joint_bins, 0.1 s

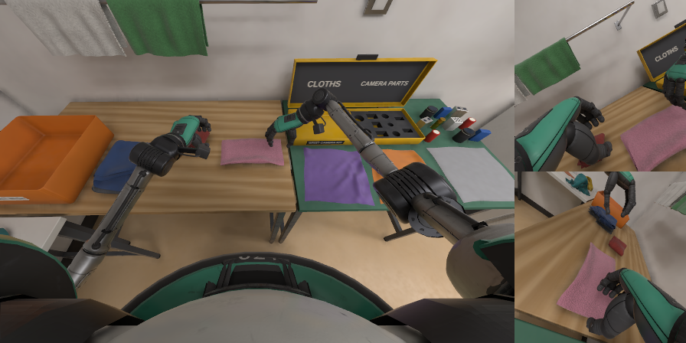R joints 48 19 -37 60 74 -76 -68, 550 -90 62, -1 5 -100, 10 99 5, 52, tips 15 13 125, 21 80 125, 4 80 125, -12 80 121, -27 83 109. L joints -3 30 -13 127 6 -48 35, 490 164 163, 46 -20 -87, -88 1 -47, 37, tips 15 -21 124, 21 -73 125, 4 -73 125, -13 -73 122, -27 -75 110. Torso joints 327. Base. Head 0 54. Camera 93 0 570, 54 0 -84, 0 -100 0

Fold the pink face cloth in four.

131 125 128 120 130 126 118 138 128 128 128 128 128 128 128 128 128 128 128 128 128 128 128 128 128 128 128 128 129 128 98 128 128 128 128 128 128 128 128 128 128 128 128 128 128 128 128 128 128 128 128 128
